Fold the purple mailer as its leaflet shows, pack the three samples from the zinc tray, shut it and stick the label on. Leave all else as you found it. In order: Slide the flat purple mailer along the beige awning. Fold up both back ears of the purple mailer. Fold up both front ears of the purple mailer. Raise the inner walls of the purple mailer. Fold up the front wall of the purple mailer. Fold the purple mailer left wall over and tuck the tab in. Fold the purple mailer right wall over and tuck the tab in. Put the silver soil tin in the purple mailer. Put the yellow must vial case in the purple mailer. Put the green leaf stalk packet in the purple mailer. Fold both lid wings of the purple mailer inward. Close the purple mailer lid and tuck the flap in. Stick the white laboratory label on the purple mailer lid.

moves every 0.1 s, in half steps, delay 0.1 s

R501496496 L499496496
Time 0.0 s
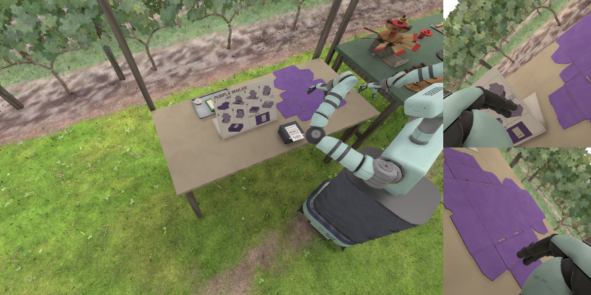C558 R723757517500600500432500573081t513490603i518589604m503590605e789667471 L621718475500600500568500427081t513510603i518411604m503410605e602710404

R499498496
R491500498500498500500
R481504498500494500500e510530527
R468510495500490500500e519550539 L502498498
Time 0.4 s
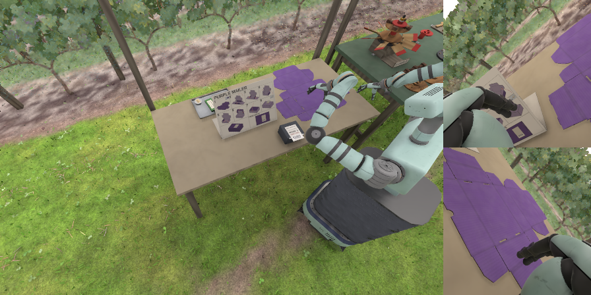C558 R721758517500600500431500572081t513490603i518589604m503590605e789668472 L621718475500600500568500427081t513510603i518411604m503410605e602710404

R456514493502486502500e519568549 L502498498
R443514492502484502500e515584558
R432508488503482503500e510600563
R423504484503480503500
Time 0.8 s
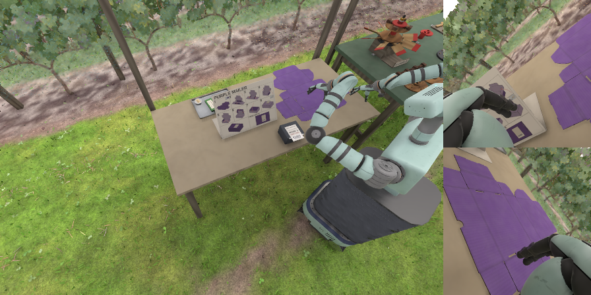C558 R710761516499600500423499564081t513490603i518589604m503590605e792681482 L621718475500600500568500427081t513510603i518411604m503410605e602710404

R418498481505478505500
R417492477504478507500e472638559
R417484475504478507500e456642550
R423478474506478507500e441638539
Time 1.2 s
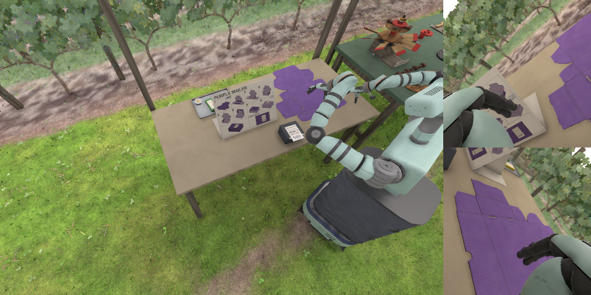C558 R692761512495600502414495551081t513490603i518589604m503590605e790707495 L621717476500600500568500427081t513510603i518411604m503410605e602710403

R429476472506480507500e431628529
R437474475504482507500e426612518
R447474474503484505500e426598508
R458476476503486505500e428584499
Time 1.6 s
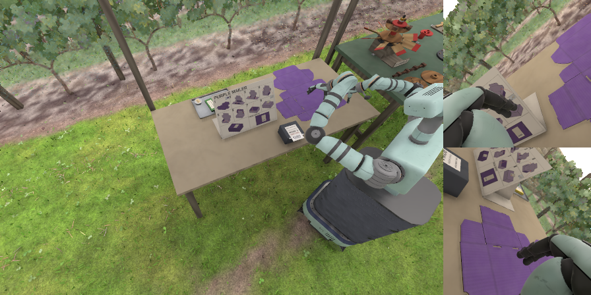C558 R677756507490599504408489537081t513490603i518589604m503590605e776734502 L621718476500600500568500427081t513510603i518411604m503410605e602710404

R467480480501490506500e438566495
R476486485501492504500e452548494
R485490489502494502500e466530495
Re483514496
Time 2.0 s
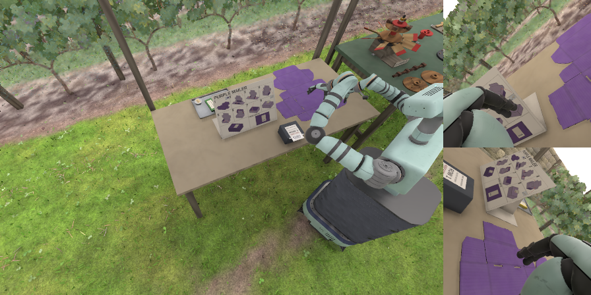C558 R671753504487599504406486530081t513490603i518589604m503590605e763748501 L621718475500600500568500427081t513510603i518411604m503410605e602710404

R499496496
hold
hold
hold
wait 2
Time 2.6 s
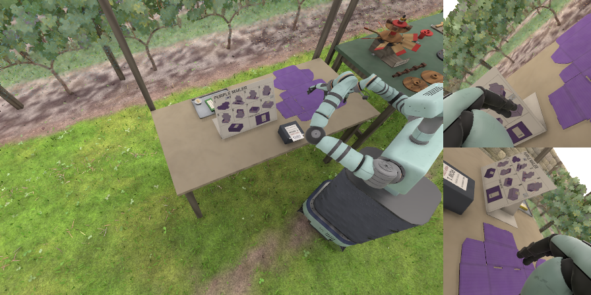C558 R670752503487599504405486529081t513490603i518589604m503590605e761750500 L621718475500600500568500427081t513510603i518411604m503410605e602710404

R501494496
R501492494
R499494496
hold
hold
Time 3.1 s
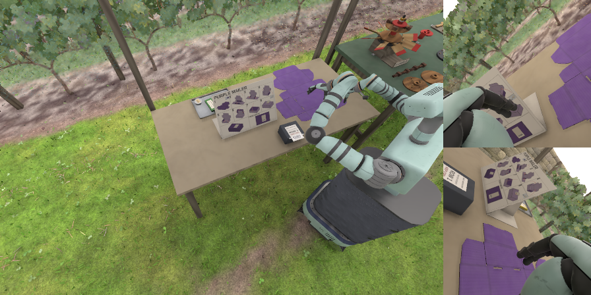C558 R670752503487599504405486529081t513490603i518589604m503590605e761749501 L621718475500600500568500427081t513510603i518411604m503410605e602710404

hold
B501502500
B502507499
B504513499
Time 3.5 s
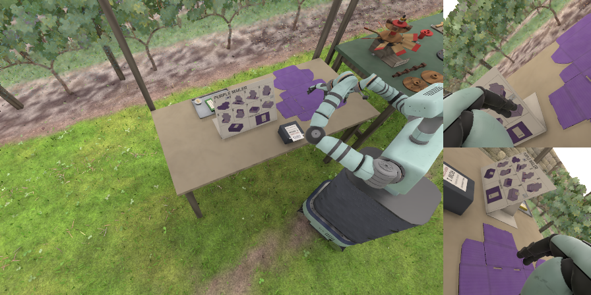C558 R670752503486599504405486529081t513490603i518589604m503590605e761750501 L621718475500600500568500427081t513510603i518411604m503410605e601710403

B505519499
B507524498
B508529498
B510534498
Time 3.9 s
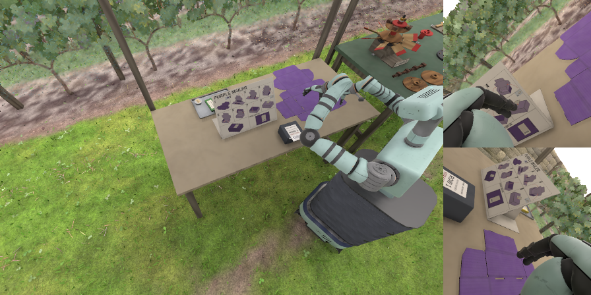C558 R662752499487599504406486530081t513490603i518589604m503590605e754749497 L613718471500600500568500427081t513510603i518411604m503410605e594710400

B511539497
B513543496
B514548496
B515552496
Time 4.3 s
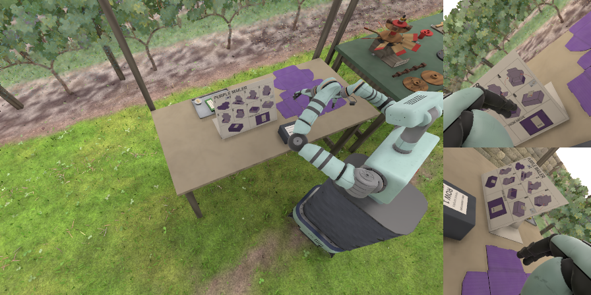C558 R647752491487599505406486531081t513490603i518589604m503590605e739749489 L598718464500600500567500426081t513510603i518411604m503410605e579710393

B516555496
B517558496
B518561496
B519564495
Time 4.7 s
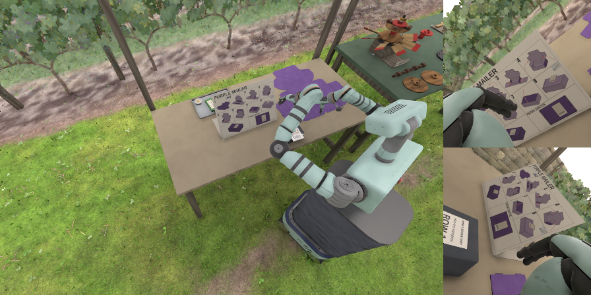C558 R625752480487599505406486532081t513490603i518589604m503590605e718749477 L575718454500600500566500425081t513510603i518411604m503410605e557710384

B519566495
B519568495
B520569495
B520569495
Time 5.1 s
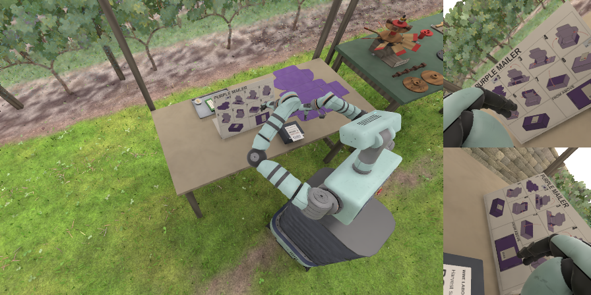C558 R599752468487599505407486533081t513490603i518589604m503590605e693750463 L549718442500600500565500424081t513510603i518411604m503410605e530710373

B520570495
B521570495
B521569494
B520568495
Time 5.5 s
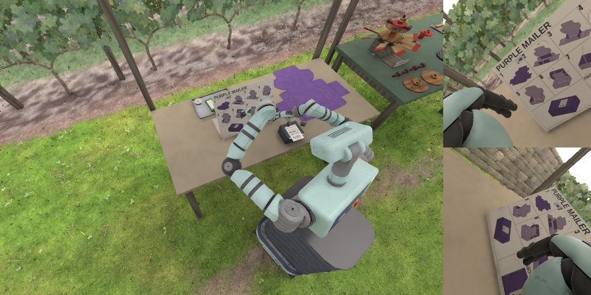C558 R572752455487599505407486535081t513490603i518589604m503590605e666750449 L521718431500600500564500423081t513510603i518411604m503410605e501710361

B519567495
B519565495
B518563495
B518560496
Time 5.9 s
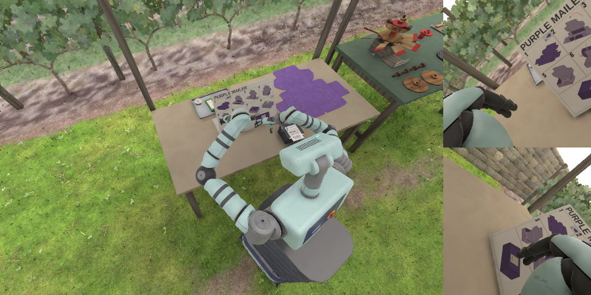C558 R546752444487599505408486536081t513490603i518589604m503590605e639750436 L495718420500600500563500422081t513510603i518411604m503410605e473710351

B517557496
B515553496
B514549496
B513545496
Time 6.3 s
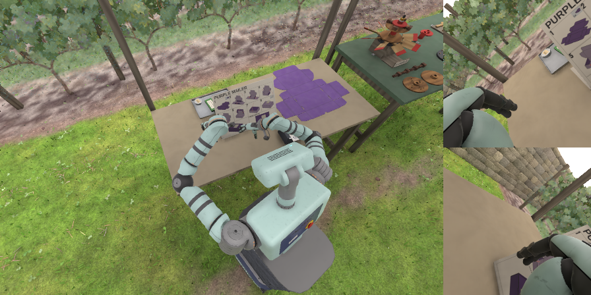C558 R523752434487599506408486537081t513490603i518589604m503590605e616750425 L472718411500600500562500421081t513510603i518411604m503410605e449710342

B512541497
B511537498
B509531498
B508526498
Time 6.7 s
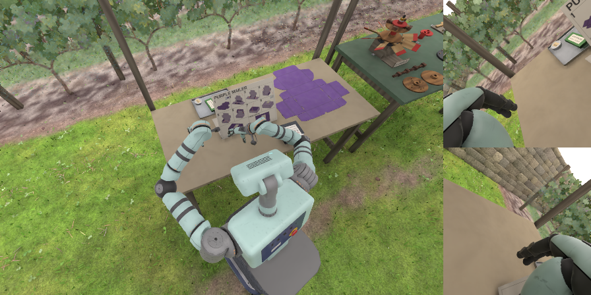C558 R507752428487599506409486538081t513490603i518589604m503590605e600749418 L456718405500600500561500421081t513510603i518411604m503410605e432710336

B506521498
B504516498
B503510499
hold
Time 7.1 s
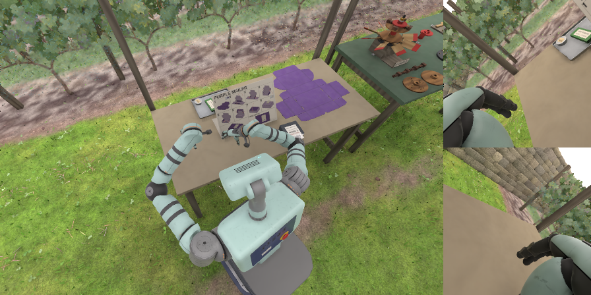C558 R500752425487599506409486539081t513490603i518589604m503590605e591749414 L449718402500600500561500420081t513510603i518411604m503410605e423710333

hold
hold
hold
hold
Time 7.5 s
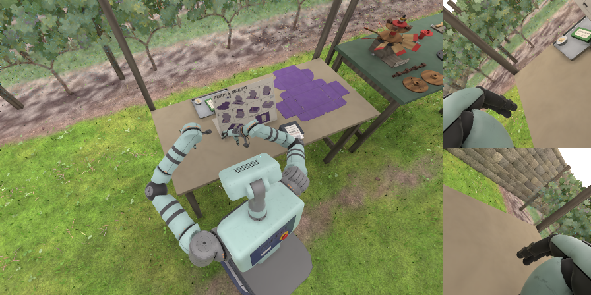C558 R500752425487599506409486539081t513490603i518589604m503590605e590749413 L449718403500600500561500420081t513510603i518411604m503410605e422710333

hold
B500501499
B501505496
B502511490
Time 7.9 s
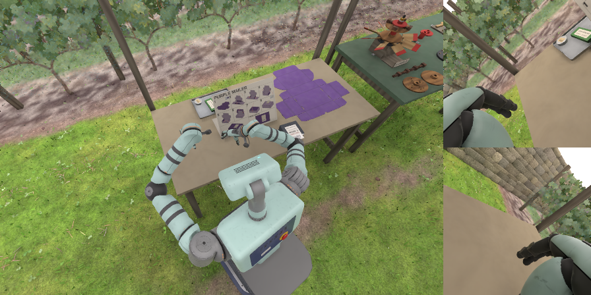C558 R500752425487599506409486539081t513490603i518589604m503590605e590750413 L449718403500600500560500420081t513510603i518411604m503410605e422710333

B502518483
B503524477
B505530472
B506536467
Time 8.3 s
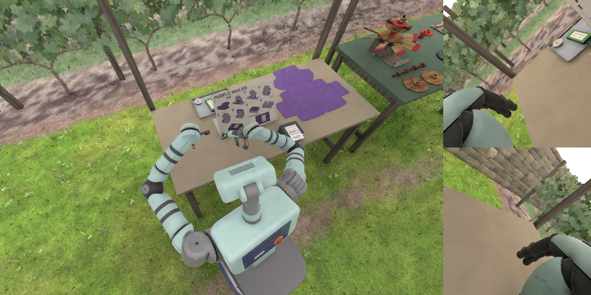C558 R500752422487599506411486544081t513490603i518589604m503590605e589749407 L447718403500600500556500417081t513510603i518411604m503410605e417710334

B507542461
B508547456
B509551452
B510555448
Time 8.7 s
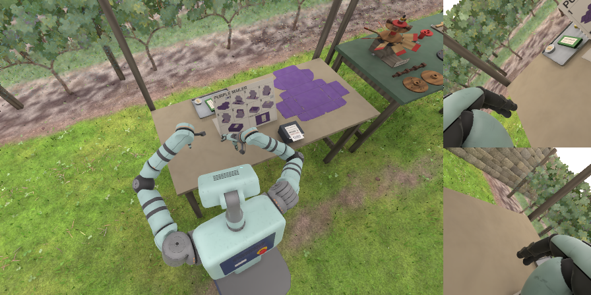C558 R499752417488599508418486555081t513490603i518589604m503590605e585749392 L444718405500600500545500411081t513510603i518411604m503410605e406710340

B511559445
B512563441
B513565439
B513567437
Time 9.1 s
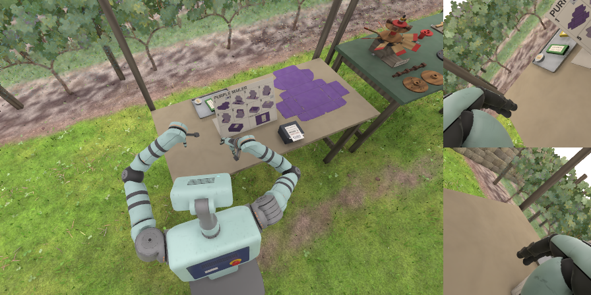C558 R496752410490599510428486568081t513490603i518589604m503590605e577750371 L440718407500600500529500404081t513510603i518411604m503410605e392710350

B513569435
B513571434
B514571434
B514570434
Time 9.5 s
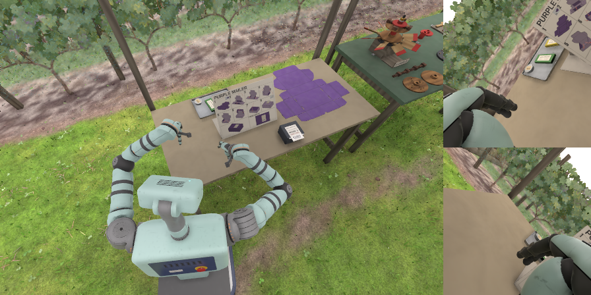C558 R491752403492599512443486581081t513490603i518589604m503590605e563750348 L436718411500600500509500400081t513510603i518411604m503410605e378710365

B513569435
B513568436
B513566438
B512564440
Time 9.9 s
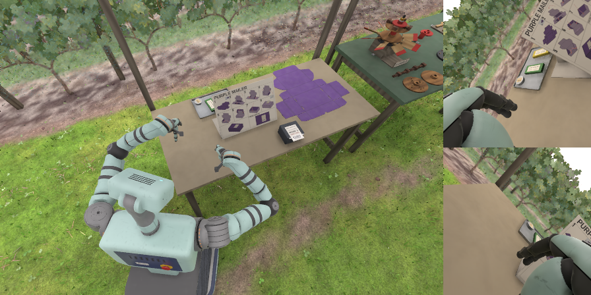C558 R485752397495599513461486591081t513490603i518589604m503590605e545750329 L432718416500600500489500401081t513510603i518411604m503410605e366710382

B511561443
B511557447
B510553450
B508548454
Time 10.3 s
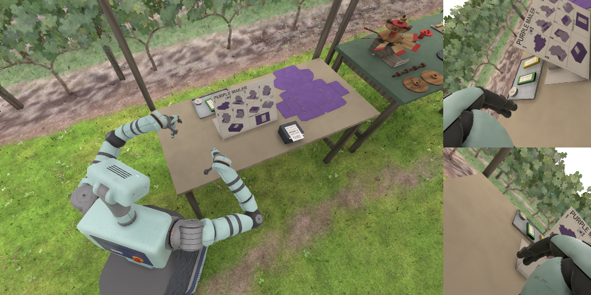C558 R479752393497599514477486596081t513490603i518589604m503590605e526750315 L430718421500600500472500404081t513510603i518411604m503410605e359710399

B507543460
B507538465
B506532470
B504526475
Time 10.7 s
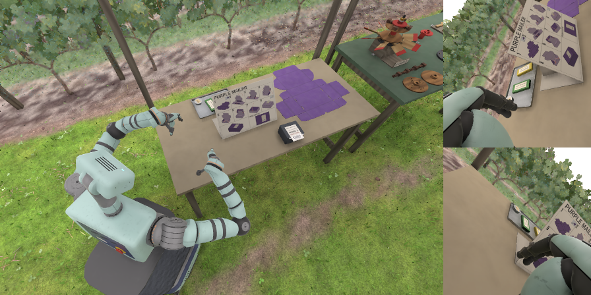C558 R474752391499599514488486598081t513490603i518589604m503590605e511750308 L429718424500600500461500408081t513510603i518411604m503410605e356710412

B503520481
B502514487
B501507493
B500504497
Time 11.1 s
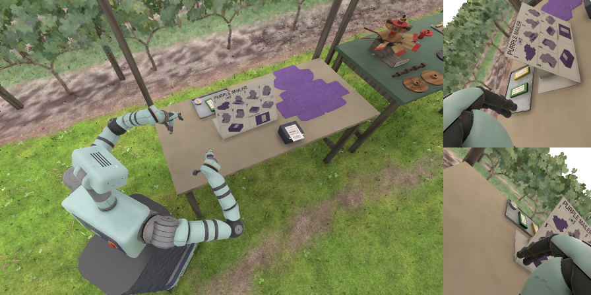C558 R472752390500599514494486599081t513490603i518589604m503590605e503750305 L429718426500600500456500410081t513510603i518411604m503410605e355710418

B499507496
B498514491
B497521485
B497528480
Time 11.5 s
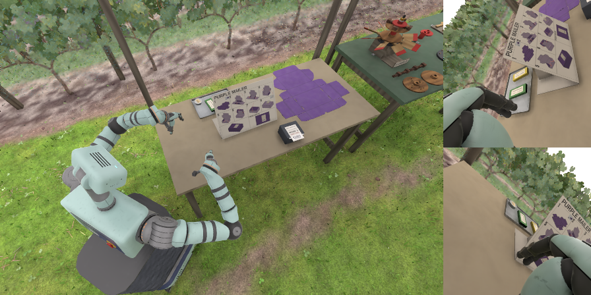C558 R471752389499599514496486599081t513490603i518589604m503590605e500749304 L429718426499600500454500411081t513510603i518411604m503410605e354710420

B497535475
B496542470
B495548466
B495553463
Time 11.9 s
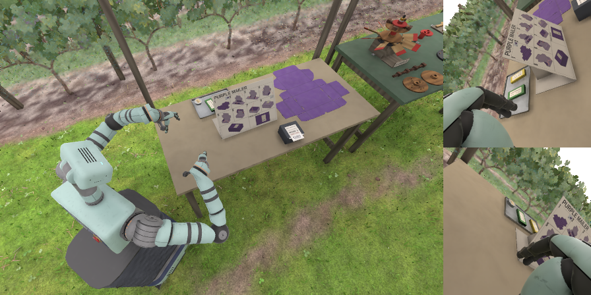C558 R462752387501599514504486599081t513490603i518589604m503590605e486749300 L423718427500600500447500415081t513510603i518411604m503410605e349710426

B495557460
B495561457
B494565455
B494568452
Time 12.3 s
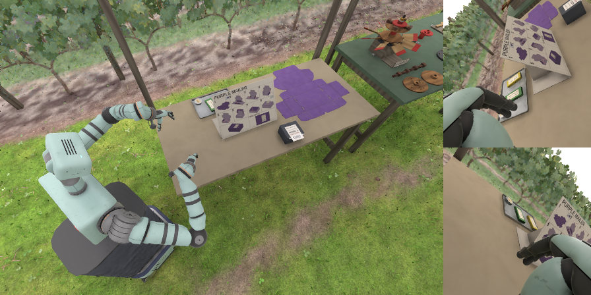C558 R448752385503599514516486598081t513490603i518589604m503590605e462749295 L414718429500600500437500422081t513510603i518411604m503410605e341710438

B495570451
B495571451
B494571450
B494570450
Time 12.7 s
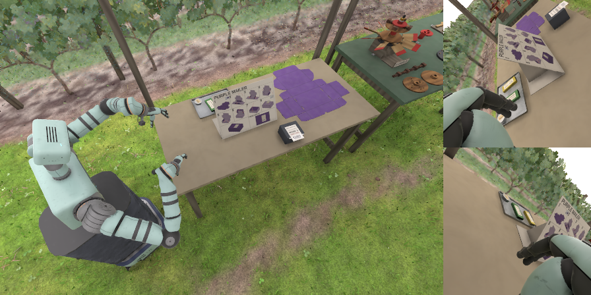C558 R431752385505599513531486594081t513490603i518589604m503590605e431750294 L404718434500600500426500433081t513510603i518411604m503410605e334710453

B495569451
B495566454
B494563456
B495560458
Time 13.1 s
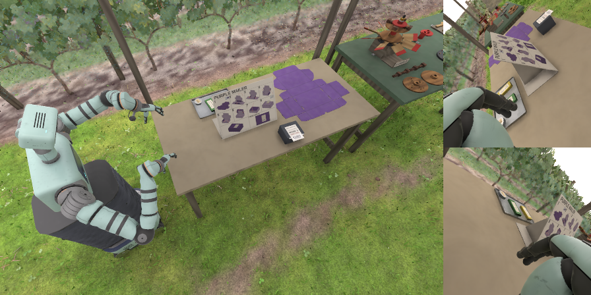C558 R415752387507599512544486589081t513490603i518589604m503590605e402750297 L396718440500600500417500444081t513510603i518411604m503410605e329710469

B495556460
B495551464
B496545468
B497539473
